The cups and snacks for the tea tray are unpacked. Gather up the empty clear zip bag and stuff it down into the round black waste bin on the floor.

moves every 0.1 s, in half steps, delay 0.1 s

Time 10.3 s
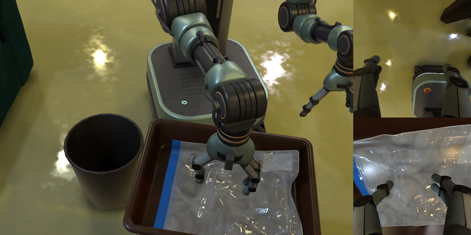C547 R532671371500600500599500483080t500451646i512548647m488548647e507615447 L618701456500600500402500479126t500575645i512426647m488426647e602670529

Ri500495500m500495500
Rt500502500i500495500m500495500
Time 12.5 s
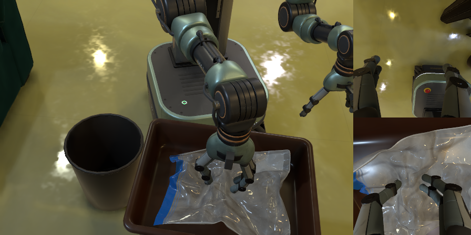C547 R531671371500600499599500483038t500470646i512527647m488522647e507615447 L618701456500600500402500479126t500575645i512426647m488426647e602670529

R498502504t500506500
Rt500506500i500495500m500495500
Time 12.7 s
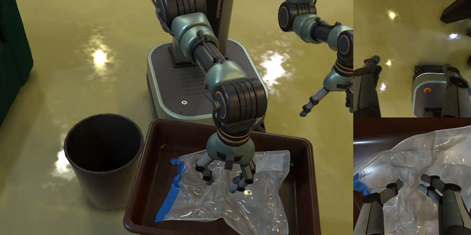C547 R532671371500600499599500483033t500473646i512525647m488519647e507615447 L618701456500600500402500479126t500575645i512426647m488426647e602670529

Rt500507499i500494499m500494499
R500504503t500507499i500494499m500494499
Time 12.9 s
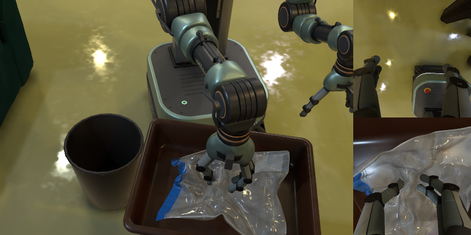C547 R531671371500600499599500483028t500475646i512524647m488517647e507615447 L618701456500600500402500479126t500575645i512426647m488426647e602670529

Rt500507500i500494500m500494500
Rt500506500i500495500
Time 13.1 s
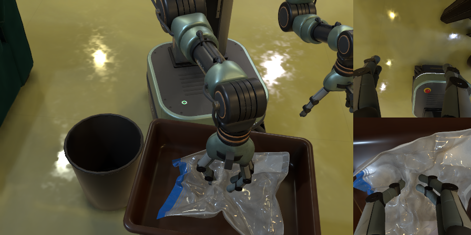C547 R531671371500600500599500484023t500478646i512521647m488515647e507615447 L618701456500600500402500479126t500575645i512426647m488426647e602670529

Rt500506500i500495500m500495500
Rt500507499i500494499m500494499
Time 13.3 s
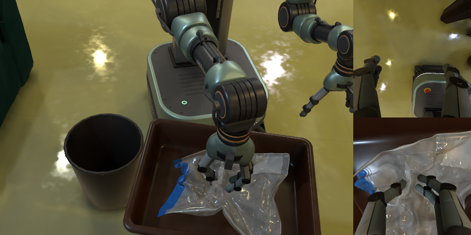C547 R531671371500600499599500483018t500481646i512518647m488513647e507615447 L618701456500600500402500479126t500575645i512426647m488426647e602670529

Rt500507499m500493499
Rt500501499i500494499
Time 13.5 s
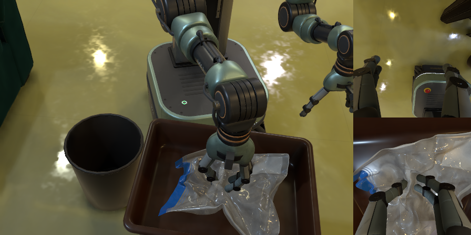C547 R531671371500600499599500483014t500483646i512516647m488511647e507615447 L618701456500600500402500479126t500575645i512426647m488426647e602670529

Ri500495500m500494500
Ri500495500m500494500
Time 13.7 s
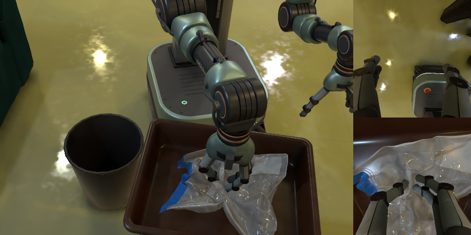C547 R531671371500600499599500483009t500485646i512514647m488508647e507615447 L618701456500600500402500479126t500575645i512426647m488426647e602670529

R498502504i500495500m500494500
Ri500495500
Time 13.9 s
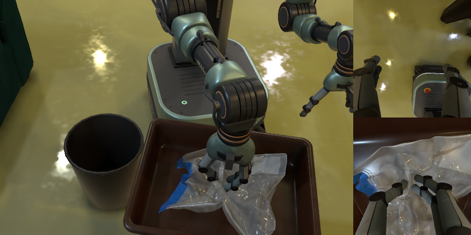C547 R532671371500600499599500484009t500483646i512512647m488505647e507615447 L618701456500600500402500479126t500575645i512426647m488426647e602670529

R498504504i500494500
Ri500494499
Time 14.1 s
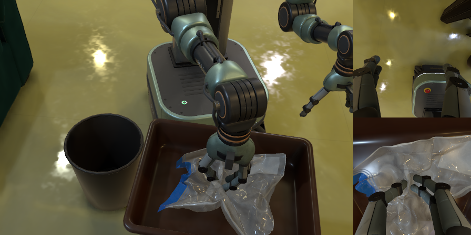C547 R532671371500600499599500484007t500482646i512510647m488503647e507615447 L618701456500600500402500479126t500575645i512426647m488426647e602670529

Ri500494499
Ri500494499
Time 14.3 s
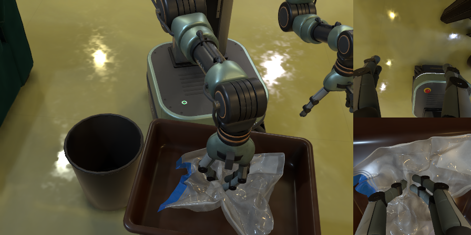C547 R532671371500600499599500484006t500482646i512507647m488501647e507615447 L618701456500600500402500479126t500575645i512426647m488426647e602670529

Ri500494500
Rt500504499i500497499m500497499
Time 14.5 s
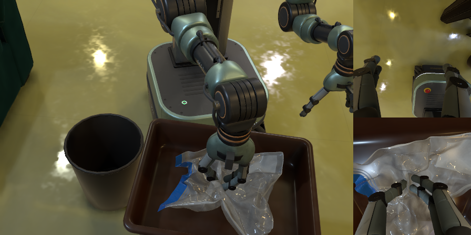C547 R532671371500600499599500483004t500482646i512506647m488501647e507615447 L618701456500600500402500479126t500575645i512426647m488426647e602670529

Rt500515494i500490495m500490495
Rt500524489i500483491m500483491
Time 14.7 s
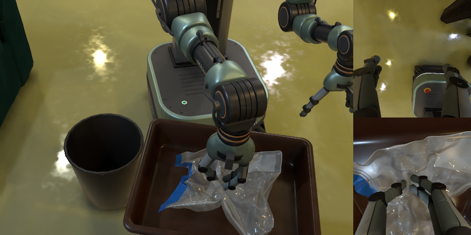C547 R532671371500600499599500483003t500482646i512504647m488500647e507615447 L618701456500600500402500479126t500575645i512426647m488426647e602670529

R498502504t500527486i500481488m500481488
Rt500525487i500482490
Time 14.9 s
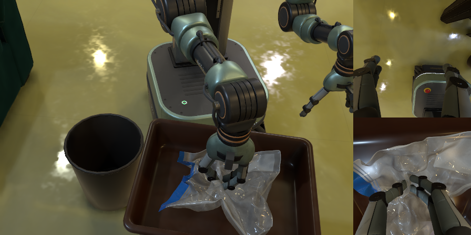C547 R532671371500600500599500483000t500485645i512503646m488499646e507615447 L618701456500600500402500479126t500575645i512426647m488426647e602670529

hold
hold
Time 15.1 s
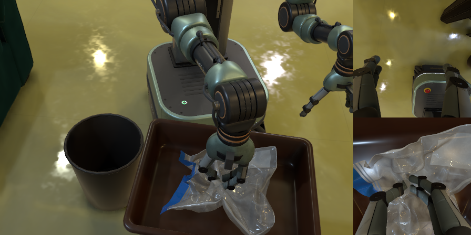C547 R531671371500600500599500483000t500485645i512501645m488499646e507616447 L618701456500600500402500479126t500575645i512426647m488426647e602670529

hold
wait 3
R500466497494500492500
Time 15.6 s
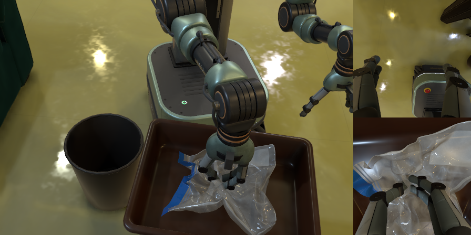C547 R531671371500600500599500483000t500486645i512501645m488499646e507616447 L618701456500600500402500479126t500575645i512426647m488426647e602670529

R501432494487502482500
R495404493482502474500m500481489
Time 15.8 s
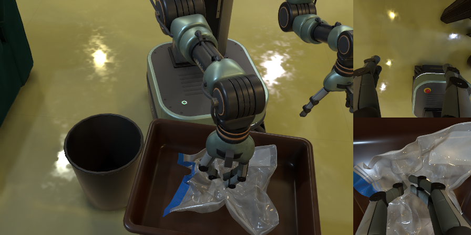C547 R532667370504600497599496483000t500486645i512501645m488499646e507617448 L618701456500600500402500479126t500575645i512426647m488426647e602670529

R490396500479502471500
R479390505477502470500
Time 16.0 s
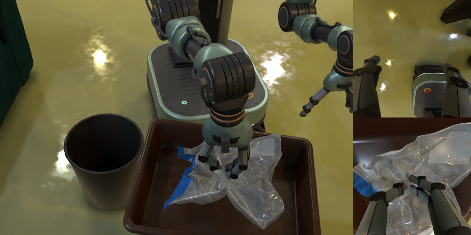C547 R531658370513599490597485483000t500486645i512501645m488499646e505622449 L618701456500600500402500479126t500575645i512426647m488426647e602670529

R468394513477502470500
R447406525477502470500
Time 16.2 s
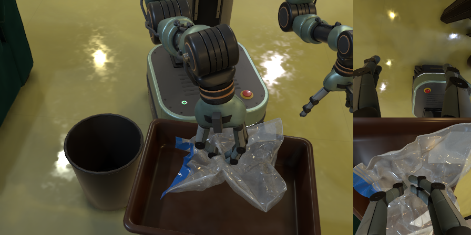C547 R529647370523596482595474484000t500486645i512501645m488499646e501626450 L618701456500600500402500479126t500575645i512426647m488426647e602670529

R430424539478502472500
R417454556481500477500
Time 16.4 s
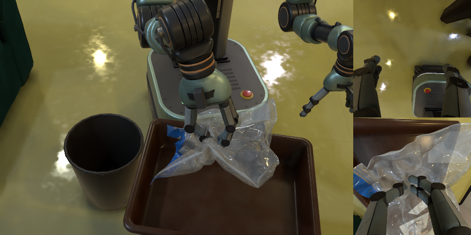C547 R524637373533591473592463486000t500486645i512501645m488499646e495630450 L618701456500600500402500479126t500575645i512426647m488426647e602670529

R412476569486500483500
R415494577491500491500
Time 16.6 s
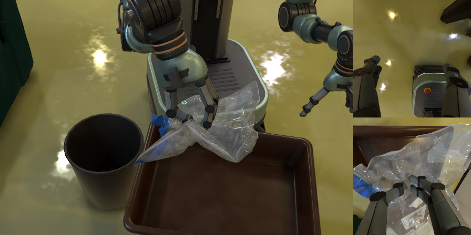C547 R515633378540586467589455489000t500486645i512500645m488499646e484636453 L618701456500600500402500479126t500575645i512426647m488426647e602670529

R418500582
R421504585504498502500
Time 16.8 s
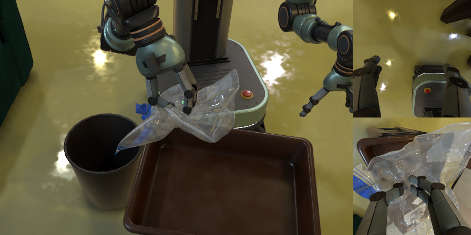C547 R507633386541584465587453490000t500486645i512500645m488499646e472641458 L618701456500600500402500479126t500575645i512426647m488426647e602670529

R421506590507498507500
R427506588511500512500
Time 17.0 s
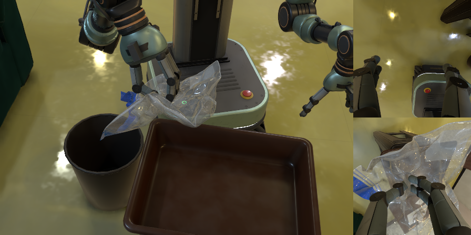C547 R499634395541585466588454490000t500486645i512500645m488499646e459643463 L618701456500600500402500479126t500575645i512426647m488426647e602670529

R430506588513500515500
R428506589515500518500
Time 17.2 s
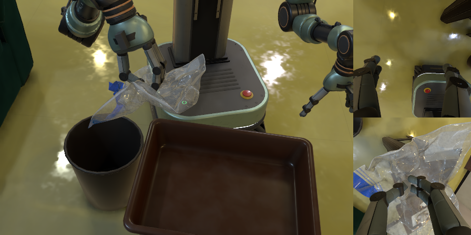C547 R491634404536588469590458488000t500486644i512499645m488499646e446641469 L618701456500600500402500479126t500575645i512426647m488426647e602670529

R428506589518500522500
R430510588520500525500
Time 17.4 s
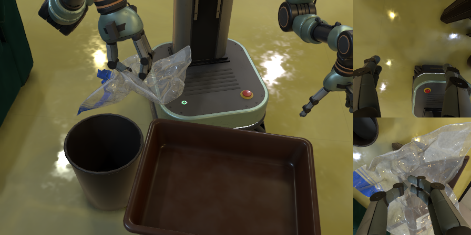C547 R484635414530592474593465487000t500487644i512499644m488499646e434636475 L618701456500600500402500479126t500575645i512426647m488426647e602670529

R432518587521498527500
R437538584522498528500
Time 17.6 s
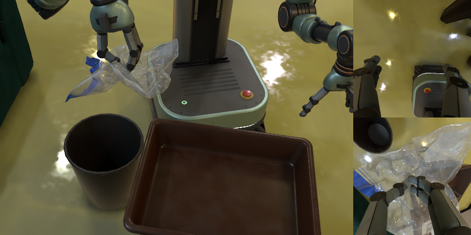C547 R477637423522596480596475485000t500487644i512499644m488499646e423629481 L618701456500600500402500479126t500575645i512426647m488426647e602670529

R446558572522500528500
R455578558522500524500
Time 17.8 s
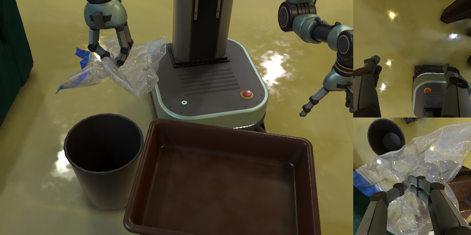C547 R470642431512599488598486484000t500487644i512499644m488499646e414617488 L618701456500600500402500479126t500575645i512426647m488426647e602670529

R461592549518500519500
R467598543513498515500
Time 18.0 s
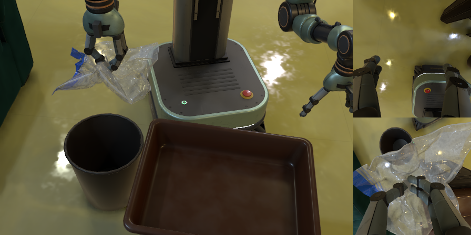C547 R466650437504600495598495483000t500487644i512499644m488499646e410611493 L618701456500600500402500479126t500575645i512426647m488426647e602670529

R470602538509498513500
R471604532507498510500
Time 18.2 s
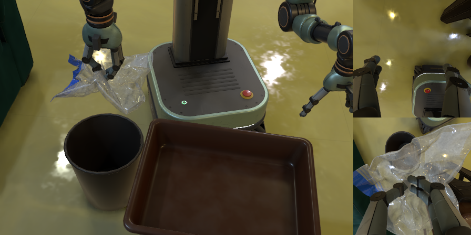C547 R463661441499600499599501484000t500487644i512499644m488499646e407604496 L618701456500600500402500479126t500575645i512426647m488426647e602670529

R472606530505500507500
R472606530504500502500
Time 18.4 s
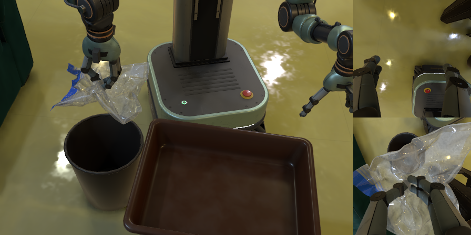C547 R460672444496600502599505484000t500487644i512499644m488499646e406605498 L618701456500600500402500479126t500575645i512426647m488426647e602670529

R473606531
R472604530
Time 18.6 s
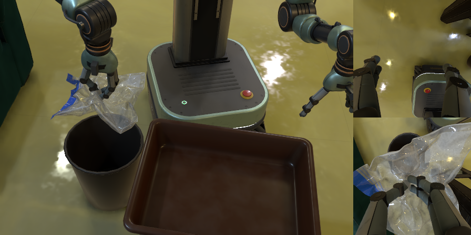C547 R457683447495600503599505484000t500487644i512499644m488499646e406608501 L618701456500600500402500479126t500575645i512426647m488426647e602670529

R472606530499498498500
R474604528498498497500
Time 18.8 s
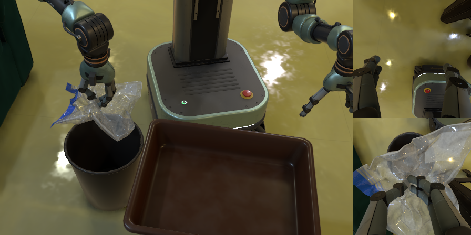C547 R454694450496600503599505484000t500487644i512499644m488499646e407614506 L618701456500600500402500479126t500575645i512426647m488426647e602670529

R475598527497500495500
R479586522497500495500
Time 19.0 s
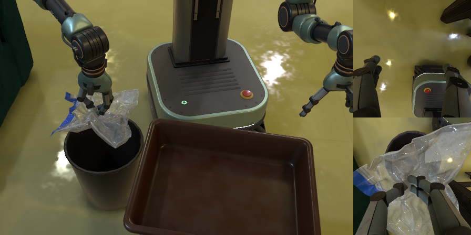C547 R451705453497600502599503485000t500487644i512499644m488499646e409622512 L618701456500600500402500479126t500575645i512426647m488426647e602670529

R484570519498500497500
R492538510
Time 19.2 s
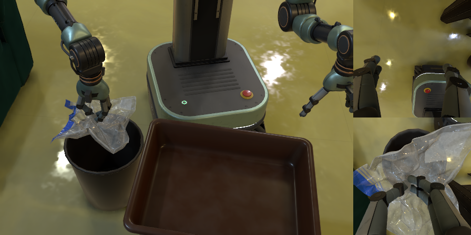C547 R449714455499600502599501485000t500487644i512499644m488499646e411628518 L618701456500600500402500479126t500575645i512426647m488426647e602670529

hold
hold
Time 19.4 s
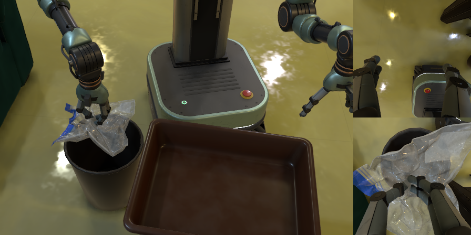C547 R448718456500600501599501485000t500487644i512499644m488499646e413632521 L618701456500600500402500479126t500575645i512426647m488426647e602670529

hold
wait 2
R502496499
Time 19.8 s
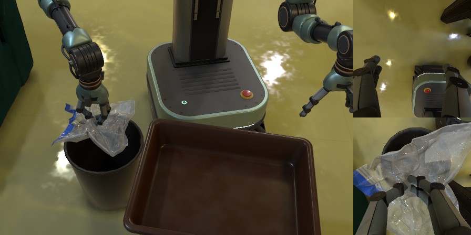C547 R448717456499600501599501485000t500487644i512499644m488499646e413632521 L618701456500600500402500479126t500575645i512426647m488426647e602670529

R503496498
hold
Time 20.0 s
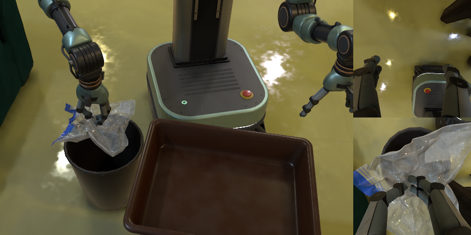C547 R448717455499600501599501485000t500487644i512499644m488499646e414632521 L618701456500600500402500479126t500575645i512426647m488426647e602670529

hold
hold
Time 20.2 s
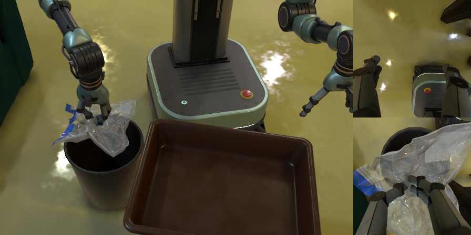C547 R449717455499600501599501485000t500487644i512499644m488499646e414633521 L618701456500600500402500479126t500575645i512426647m488426647e602670529

R501528502499500498500
R503560500
